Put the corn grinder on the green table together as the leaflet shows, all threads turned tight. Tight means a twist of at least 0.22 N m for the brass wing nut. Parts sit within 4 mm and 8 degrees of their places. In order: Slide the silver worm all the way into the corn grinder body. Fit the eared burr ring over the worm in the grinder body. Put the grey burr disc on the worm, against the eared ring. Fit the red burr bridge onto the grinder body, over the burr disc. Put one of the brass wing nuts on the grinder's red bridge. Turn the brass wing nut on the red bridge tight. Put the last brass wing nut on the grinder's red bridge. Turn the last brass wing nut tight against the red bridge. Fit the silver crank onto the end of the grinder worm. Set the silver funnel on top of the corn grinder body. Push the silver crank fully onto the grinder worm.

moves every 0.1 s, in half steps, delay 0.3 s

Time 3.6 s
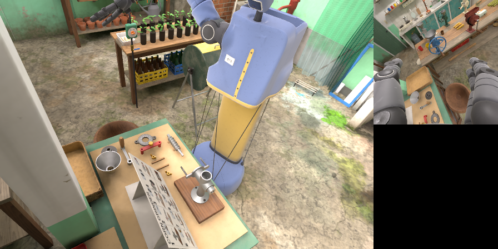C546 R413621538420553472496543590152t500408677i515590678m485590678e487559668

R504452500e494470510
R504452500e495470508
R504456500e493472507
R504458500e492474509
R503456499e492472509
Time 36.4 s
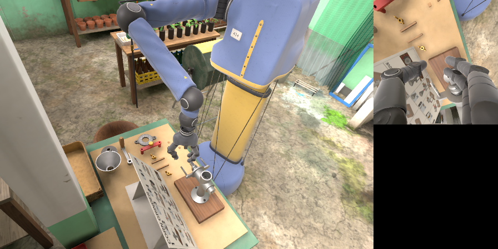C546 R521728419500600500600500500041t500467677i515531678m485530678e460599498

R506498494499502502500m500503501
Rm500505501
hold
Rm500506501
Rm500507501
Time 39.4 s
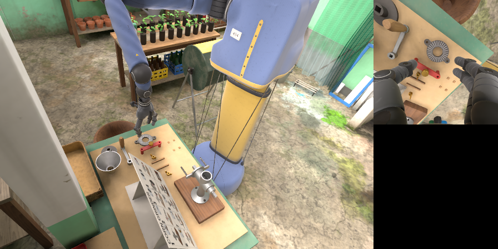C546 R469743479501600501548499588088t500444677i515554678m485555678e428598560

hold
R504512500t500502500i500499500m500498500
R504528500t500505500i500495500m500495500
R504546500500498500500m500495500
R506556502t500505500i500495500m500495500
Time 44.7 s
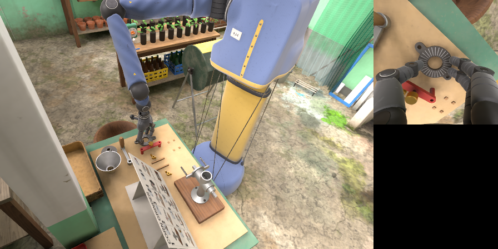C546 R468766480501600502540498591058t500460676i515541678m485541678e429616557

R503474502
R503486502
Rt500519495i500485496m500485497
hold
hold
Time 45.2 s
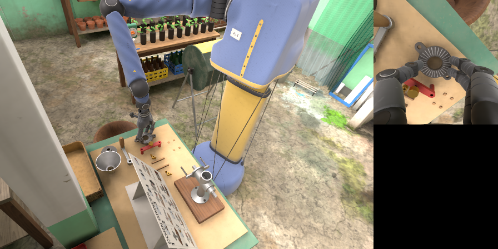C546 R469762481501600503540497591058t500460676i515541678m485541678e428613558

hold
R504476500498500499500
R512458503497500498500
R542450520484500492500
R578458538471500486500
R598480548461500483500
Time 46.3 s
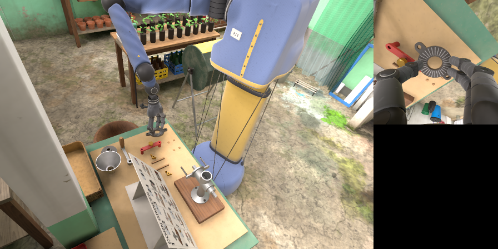C546 R487753488512597478541516590058t500460676i515541678m485541678e424616585

R550468421452506493500
R542464411452508493500
R539460402450506492500e515572510
R537458398452504491500e515570491
R536458395454500487500e516570479
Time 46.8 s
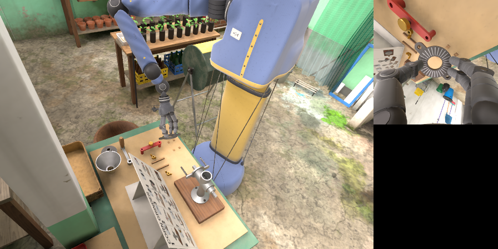C546 R504749475519579442547545576058t500460676i515541678m485541678e426631602

R535458397455494485500e518568469
R531460406461484483500e514550464
R528462418466476479500e510534461
R526470429469474478500e511534460
R528478437469474478500e516544456
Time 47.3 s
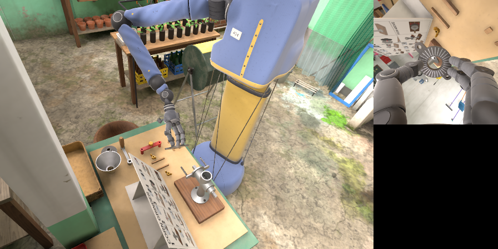C546 R513738448525549416553566554058t500460676i515541678m485541678e429648597

R529486443469480478500e523558453
R527492451470488481500e527564458
R525498461476496485500
R519498474482500491500
R512496489489500495500
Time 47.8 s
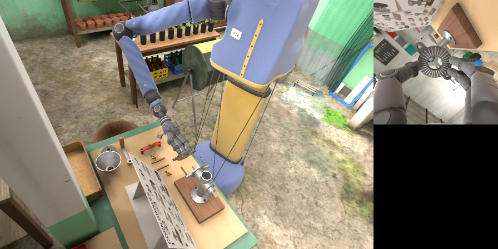C546 R520731429549518415556569546058t500460676i515541678m485541678e433658585

hold
R503496499
hold
hold
hold
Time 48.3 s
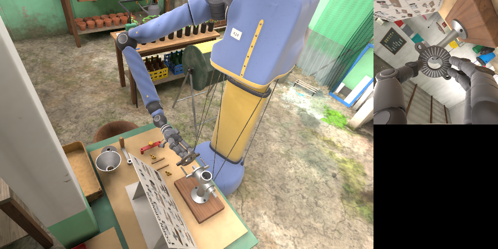C546 R524731423552502415560570538058t500460676i515541678m485541678e437667579

R511498490497502501500
R517498480
R518498479
R512496481
hold
R503498495
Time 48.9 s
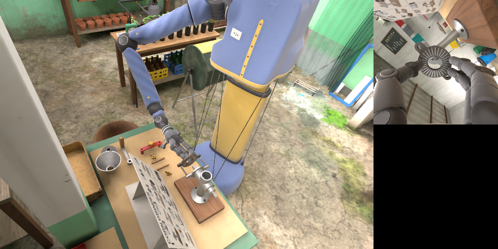C546 R525731421551501414560571537058t500460676i515541678m485541678e438669577

hold
R503498499
R504498498
R513498483
R524498463
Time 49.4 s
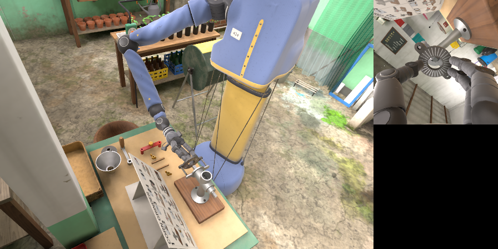C546 R526731419551501414560571537058t500460676i515541678m485541678e439670575

R530498453e514510452
R529498454
R523498465
R518498476
R509498489
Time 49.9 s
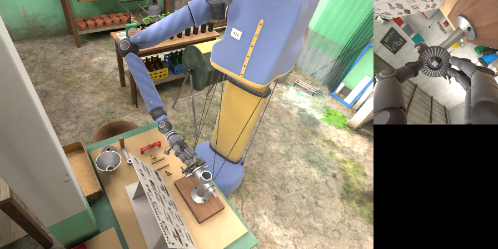C546 R531731411551501414560571537058t500460676i515541678m485541678e441672569

hold
hold
Ri500484497m500484497
Rt500516496i500486497m500486497
R503498499t500505499i500495499m500495499
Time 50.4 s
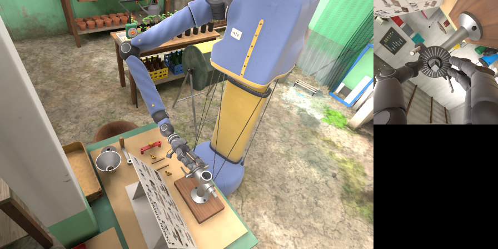C546 R533731407551501414560571537058t500460676i515541678m485541678e443673564

Rt500494501i500504500m500504500
Rt500490501i500507500m500507500
Rt500489501i500508500m500508500
Rt500489500i500505500m500505500
Rt500493500
Rt500498500
R502498504t500504500i500496500m500496500
R494498517i500495500m500495500
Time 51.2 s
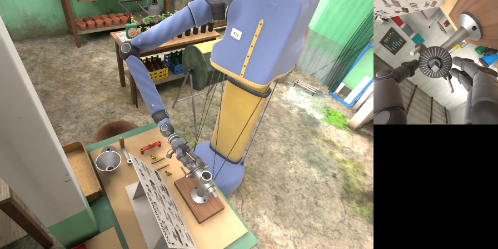C546 R533731407551501414560571537077t500449676i515548678m485548678e443673564

R481498533500500504500t500505500m500495500
R466498550501502517500t500505500i500496500m500496500
R452496557501504532500t500505500e461438551
R436498549500508548500t500501500i500499500m500499500e459424545
R423496532498512558500t500505500i500495500m500495500e464424539
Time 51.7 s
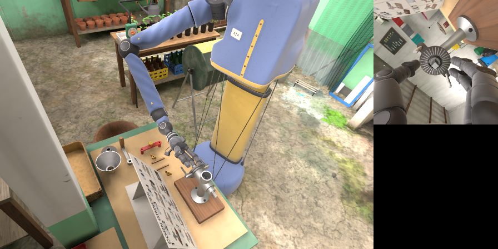C546 R530731412551503414559572537069t500452676i515544678m485544678e441672567

R419498515499514561500t500502500i500499500m500498500
R419500508501514562500t500506500i500496500m500496500
R421498504502514560500t500499500i500501500m500502500
R420498506504512562500t500499500
R421496512508510562500i500502500e483442508
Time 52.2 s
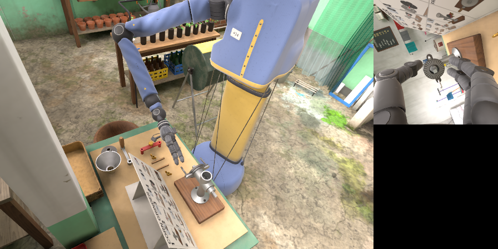C546 R511731421536523409523592532060t500457676i515540678m485540678e433655578

R423490517514508561500e483434504
R428486528517504558500e483428513
R429482538522500559500e484422514
R434478548527496555500e485414516
R435478554532494551500e486406515
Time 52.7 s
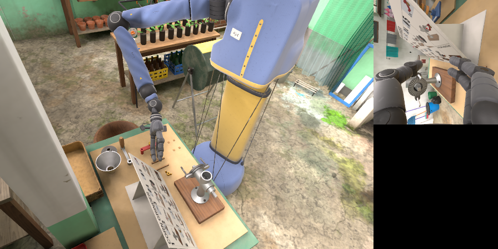C546 R489731424510542410475589538062t500457676i515541678m485541678e428641581

R432484554537488542500
R426490550543484537500
R416498543547482527500
R414506538549482519500e503410466
R414510531549480512500e504436460
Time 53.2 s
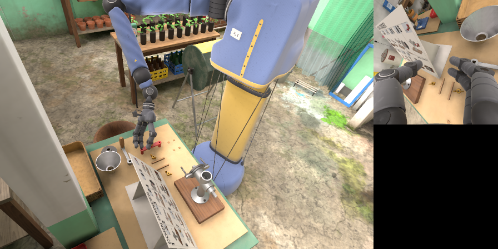C546 R469728438492564423437557554062t500457676i515541678m485541678e424619586

R415512526550478508500e505460458
R415518526550480503500e508470443
R418518521548480502500
R419524520548478500500
R420528518546478498500
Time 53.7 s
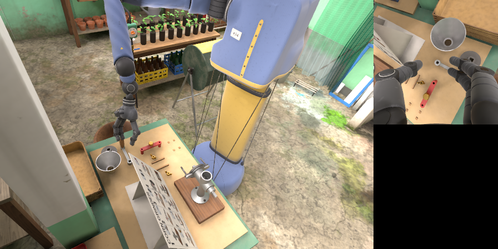C546 R446732447494588453420524555062t500457676i515541678m485542678e425602580

R427534518543478499500
R439538514538480500500
R460538510528484501500
R480534506518488502500
R495520504511494502500
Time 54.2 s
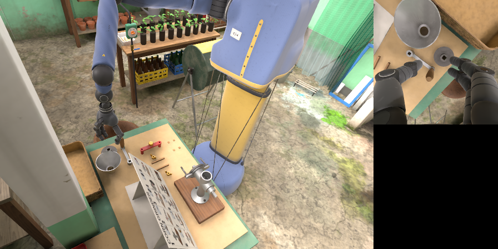C546 R425740454500599488410505543062t500457676i515541678m485541678e429595559

hold
hold
hold
R504526500500514500500t500504500i500496500m500496500
R506556502500526500500t500505500i500495500m500495500
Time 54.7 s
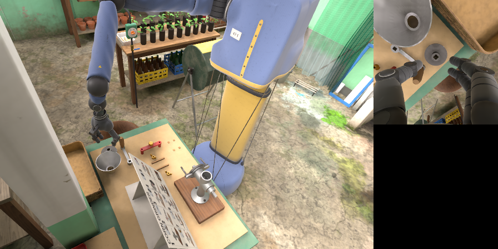C546 R420746455500600500407500537062t500457676i515541678m485541678e432597546

R505568503500526500500t500505500m500495500
R504560500499520502500t500505500i500495500m500495500e502550485
R504554500499512502500t500505500i500495500m500495500e506544483
R506544502t500505500i500495500m500495500e505538484
R504524500t500505500i500495500m500495500
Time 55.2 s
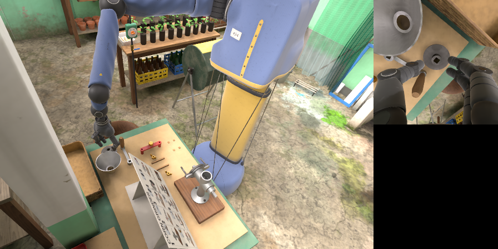C546 R421757455500600501414500550053t500462677i515537678m485537678e432605544

R504508500t500505500i500495500m500495500
Rt500505500i500495500m500495500
Rt500505500i500495500m500495500
Rt500505500i500496500m500495500
Rt500505500i500496500m500495500
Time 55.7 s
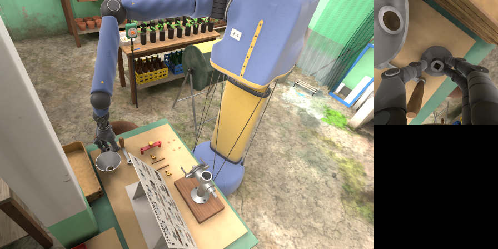C546 R421765455500600500415500553038t500469676i515530678m485530678e433611542

Rt500505500i500496500m500495500
Rt500505500i500496500m500495500
Rt500505500i500496500m500495500
Rt500505500i500496500m500495500
Rt500501500i500499500m500499500
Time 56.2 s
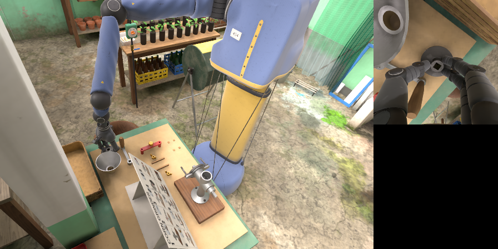C546 R421765455500600500415500553024t500476676i515523678m485523678e433611542

Rt500508497i500494498m500494498
Rt500516493i500488495m500488495
Rt500522490i500483493m500483493
R502494501i500484494
R502482501i500484494
R502464501
R496434500497506498500
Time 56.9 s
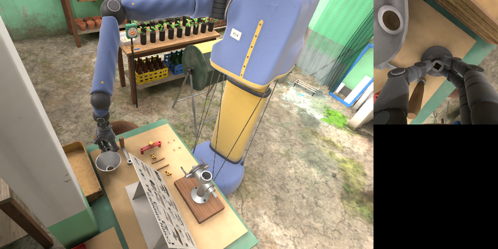C546 R421765455500600500415500553016t500481676i515520677m485518677e433611542

R487410499494516494500
R469400500489532484500
R454408497487544475500
R453426499486552470500
R471444493487554468500
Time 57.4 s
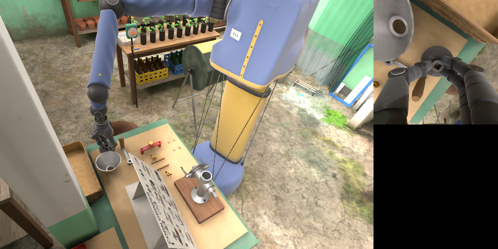C546 R419754455502600498418503557016t500481676i515520677m485518677e431605548

R503460492489556469500
R535464486490554467500
R561472486491554466500
R579476484490554463500
R591484484491552461500e493560567
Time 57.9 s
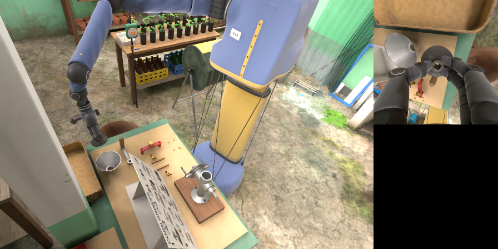C546 R412737453522596481455527585016t500481676i515520677m485518677e427607565

R599488482492550460500e499560565
R607490480494548458500
R613494482495546456500
R619496481494544454500
R622496480495540452500
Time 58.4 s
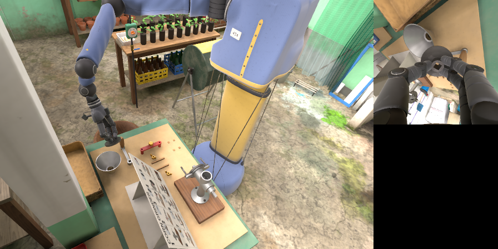C546 R431732448537584460510539592016t500481676i515520677m485518677e425619584

R622496480496538450500
R623498481497536448500e519578538
R622498480498536447500e520576532
R624498480499534445500
R623500478500532443500
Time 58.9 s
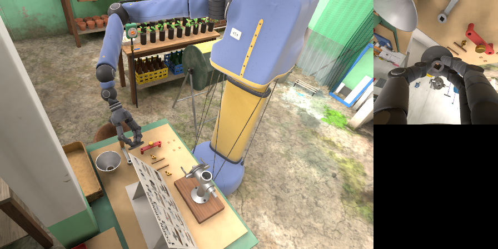C546 R461731443549565442558526577016t500481676i515520677m485518677e427638598

R618500478503530440500
R614500478505528439500
R608498479505524439500
R599498478506522438500e542590501
R588500478507522436500e548590500
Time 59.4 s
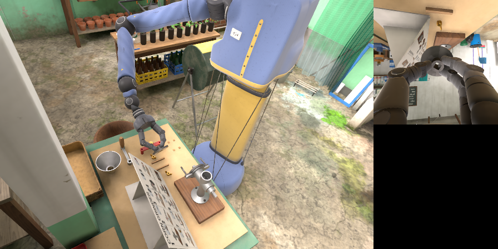C546 R491731437554541427583489555016t500481676i515520677m485518677e434659604

R574502476509520434500e552590497
R560502472509518434500e555590495
R556502460509514442500e555586480
R556500450506510454500e551576468
R546498453502506471500e540554464
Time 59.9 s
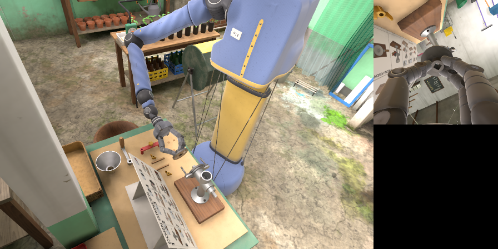C546 R514730430554516417572441536016t500481676i515520677m485518677e445681604

R533500464500504486500e524532470
R516494479e511514483
R509496494
hold
hold
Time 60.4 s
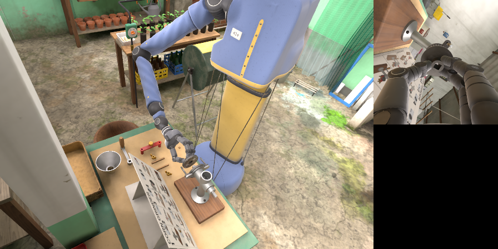C546 R525731419550501414549417528016t500481676i515520677m485518677e455697596

R510498488502500494500
R519500474504502490500
R520500472503502492500
R517498480
R510496492
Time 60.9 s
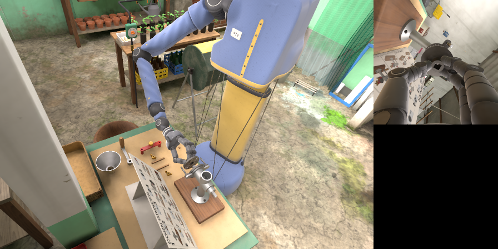C546 R526731418550500413547416527016t500481676i515520677m485518677e456699595

R506496499
hold
hold
R511498486
R519496474
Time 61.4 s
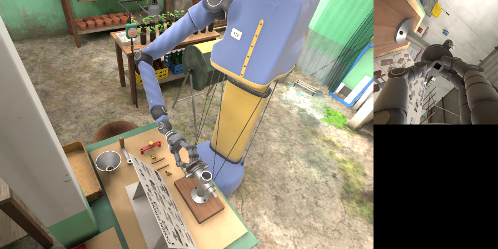C546 R529731413549500413545414526016t500481676i515520677m485518677e459702591

R519496474
R512496484
R509496494
R507496497
hold
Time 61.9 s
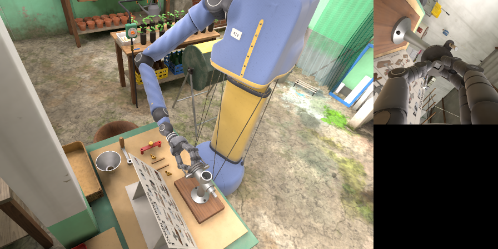C546 R531731409549500413545414526016t500481676i515520677m485518677e460703587

hold
R506498499t500510496i500491497m500493497
R503498502t500499500i500499500m500499500
Rt500498500i500501500m500501500
Rt500498500i500503500m500503500
Rt500497500i500504500m500504500
Rt500492500i500509500m500509500
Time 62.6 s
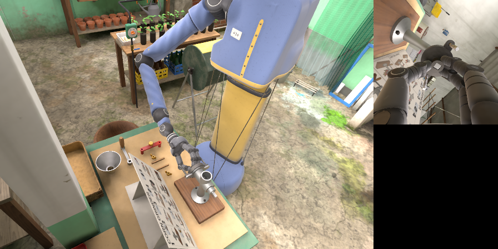C546 R531731409549499413545414526017t500480676i515521677m485518677e460703587

Rt500488500i500510500m500513500
Rt500487501m500509501
Ri500506501
R500498504t500493501i500508501m500506501
R493496519t500492500i500507500m500510500
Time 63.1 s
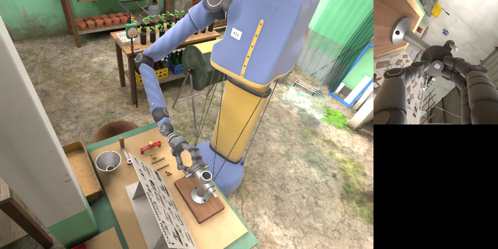C546 R531731409549499413545414526034t500472676i515529677m485527677e460703587

R481498538500498504500t500495500i500505500m500508500
R462498559499498521500t500498500e459452550
R446498566497496538500m500501500
R444498554493490555500
R449500536493484564500
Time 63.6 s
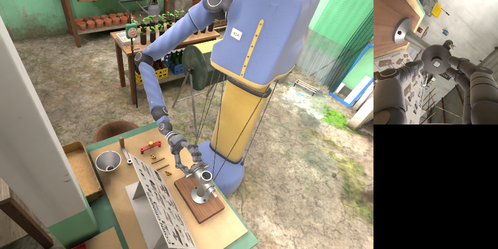C546 R529731413550500413545415526058t500459677i515539678m485539678e459702591

R451500521490482567500
R454500516490478567500
R458498518493476567500
R459496519495476563500e454410483
R464496522498474563500e458412480
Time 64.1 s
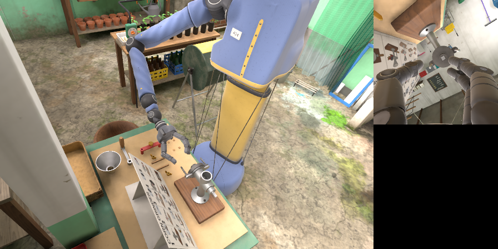C546 R515732425553519417576446536058t500459677i515539678m485540678e444682599

R466496523501472562500
R469492526505472560500
R474492526507472556500
R477492528508472555500
R480492528512470552500
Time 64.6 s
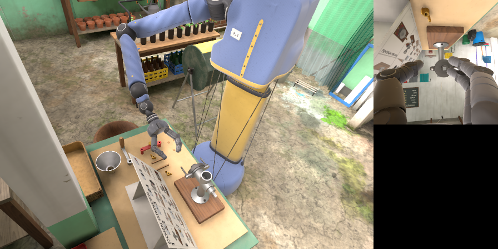C546 R504733431551546428583496556058t500459677i515539678m485540678e434661595

R479492529514468552500
R480492528516468550500e485424441
R482492529518466547500
R480490532520464546500
R476492534521462544500
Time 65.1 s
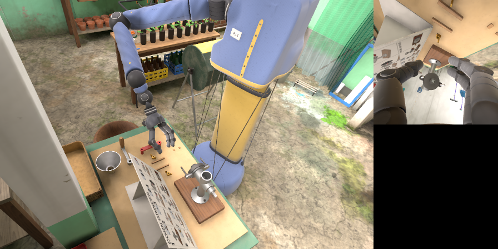C546 R497733439539573444559527576058t500459677i515539678m485540678e428643587

R474492538521458542500
R468490543522454540500
R462492549522450536500
R459500550523444531500
R462510545523444527500e508458450
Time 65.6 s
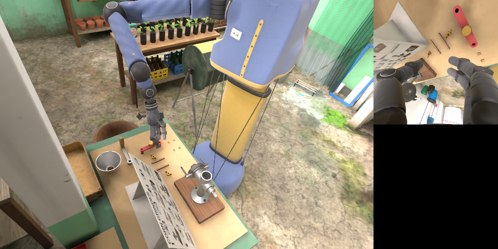C546 R489732449521592466517530594058t500459677i515539678m485540678e426625572

R473520531523448524500e514468433
R489524514521458518500e519480422
R502524504517470513500
R506518499514478509500
hold
